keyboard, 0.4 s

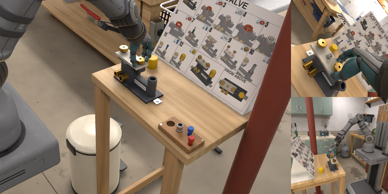R 23 546 877, -1 100 -2, 60 2 80, 38, tips 13 14 104, 19 65 105, 6 64 105. Base. Camera 644, 5 62 79, 100 -7 0

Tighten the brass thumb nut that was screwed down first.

> d1 r2 s1 q34 x10 thumb 0 9 -2 index 0 -3 0 middle 0 -6 -2
